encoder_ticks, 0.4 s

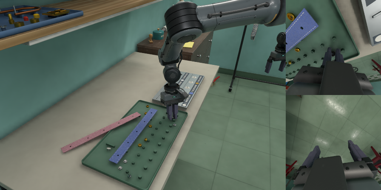R joints 17 1 3 84 -1 -101 -2, 527 -268 46, 0 0 -100, 0 -100 0, 94. L joints 35 84 -75 99 -60 -8 108, 248 522 21, -17 -2 -98, 10 -99 0, 16. Torso joints 481. Base. Camera -502 835 627, 83 -19 -52, -23 -97 -1
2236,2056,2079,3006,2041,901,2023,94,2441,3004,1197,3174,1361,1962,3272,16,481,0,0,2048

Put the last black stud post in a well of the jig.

2236,2056,2079,3006,2041,901,2023,94,2449,3021,1207,3196,1348,1961,3281,9,481,0,0,2048
